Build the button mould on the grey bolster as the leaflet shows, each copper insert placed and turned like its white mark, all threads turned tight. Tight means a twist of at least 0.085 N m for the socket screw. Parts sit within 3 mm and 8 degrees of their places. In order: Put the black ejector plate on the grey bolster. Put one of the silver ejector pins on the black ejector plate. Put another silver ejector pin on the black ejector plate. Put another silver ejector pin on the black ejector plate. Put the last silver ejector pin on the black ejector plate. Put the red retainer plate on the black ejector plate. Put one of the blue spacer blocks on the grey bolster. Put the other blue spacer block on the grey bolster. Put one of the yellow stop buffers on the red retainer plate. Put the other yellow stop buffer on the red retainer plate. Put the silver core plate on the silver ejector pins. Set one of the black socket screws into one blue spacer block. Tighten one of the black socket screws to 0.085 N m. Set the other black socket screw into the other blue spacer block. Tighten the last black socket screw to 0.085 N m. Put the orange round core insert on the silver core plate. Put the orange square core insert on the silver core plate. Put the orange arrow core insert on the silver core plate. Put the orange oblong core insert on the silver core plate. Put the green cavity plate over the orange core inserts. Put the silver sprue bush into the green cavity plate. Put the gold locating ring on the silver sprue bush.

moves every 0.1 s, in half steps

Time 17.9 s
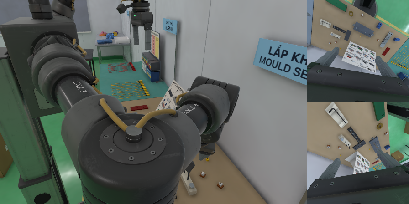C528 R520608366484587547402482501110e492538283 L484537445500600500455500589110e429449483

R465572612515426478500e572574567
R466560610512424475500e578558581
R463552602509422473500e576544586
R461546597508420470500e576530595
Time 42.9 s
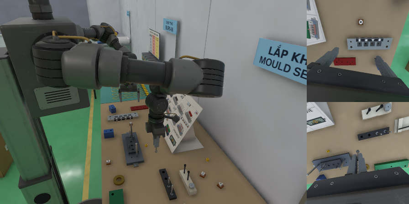C528 R498640416500600500526500403005e532544370 L455648535500600500400500498110e417539564

R419498601
R418500602e463510638
R418500602e453490642
R421500602e442484636
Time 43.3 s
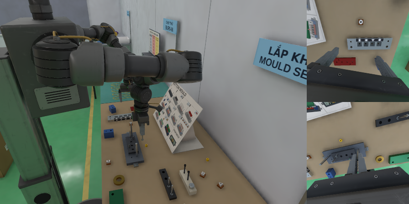C528 R481640437500600500526500403005e525545399 L455648535500600500400500498110e417539564

R424500596e439496615
R427500589e436506598
R442506572
R457518555
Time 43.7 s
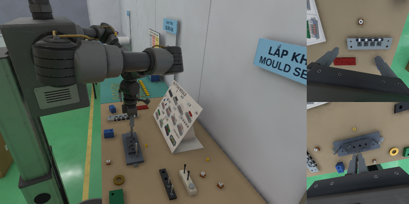C528 R467641454500600499526499403005e512545420 L455648535501600500400501498110e417539564

R472542533
R488564516
R497576505e482568496
R500576500
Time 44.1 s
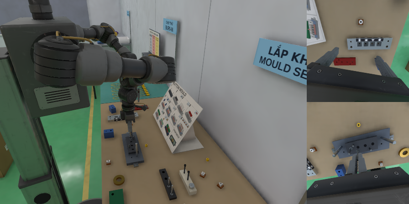C528 R464655458500600499526499403005e506556424 L455648535501600500400501498110e417539564

R501556498
R501534498
R500516500
hold
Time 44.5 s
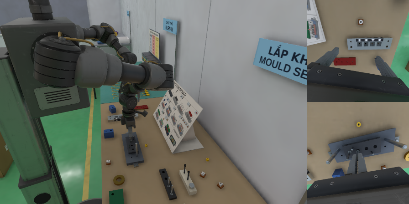C528 R464661458500600500526500403005e504562422 L455648535501600500400501498110e417539565

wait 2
R501500498
R501504498
R501506498
R500508500
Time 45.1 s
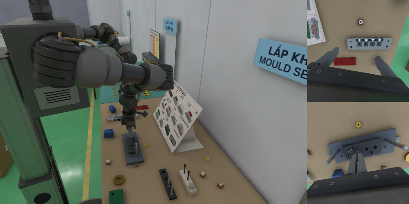C528 R464662457500600500526500403005e504563422 L455648535501600500400501498110e417539564

R500508500
R500508500
R500506500
hold
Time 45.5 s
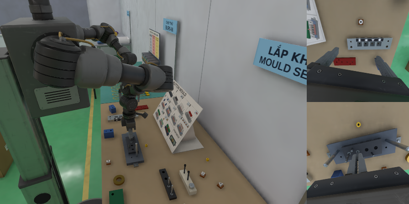C528 R465664457500600500526500403005e504564422 L455648535501600500400501498110e417539564

hold
R500500500
hold
R500500500500500500511
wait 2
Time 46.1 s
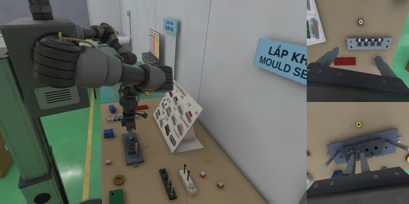C528 R465664457500600500526500403016e504564422 L455648535501600500400501498110e417539564

hold
R500498500
R500484500
R501466498
R504448493500502500500
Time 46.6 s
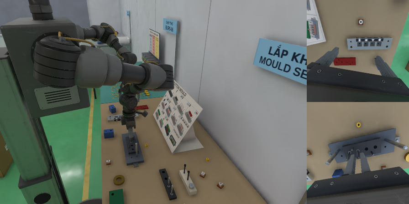C528 R465660457500600500526500403016e505562422 L455648535501600500400501498110e417539564

R510442485500504500500
R524452465500508500500
R540472442500512500506
R559490416500518500500e558486424
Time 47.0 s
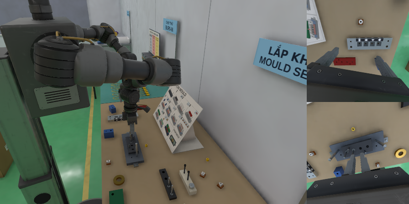C528 R469651451500600500521500402016e512556416 L454648535501600500400501498110e417539565

R573498398500522500500e565486400
R578500391499524502500
R580500388499524502500
R578500387498524499500
